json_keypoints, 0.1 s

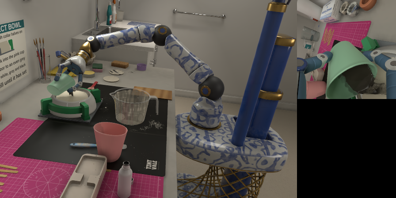R 695 117 138, 29 79 -54, -18 -50 -84, 62, tips 0 -37 146, 34 21 146, -35 19 146. Base. Camera 294 1059 549, 3 -91 -41, -99 -8 10
{"arm": {"points": [659.3, 21.5, 202.4, 702.1, 137.1, 172.8, 687.0, 95.9, 103.5], "thumb": [0.0, -37.2, 145.9], "index": [34.3, 20.9, 146.0], "middle": [-34.7, 19.1, 145.8]}, "base": [0.0, 0.0, 0.000]}

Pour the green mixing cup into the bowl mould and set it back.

{"arm": {"points": [649.0, 18.3, 198.4, 691.1, 132.2, 170.1, 680.0, 101.6, 111.0], "thumb": [0.0, -17.0, 139.3], "index": [8.3, 5.1, 136.8], "middle": [-10.0, 5.4, 136.8]}, "base": [-0.1, -0.1, 0.000]}
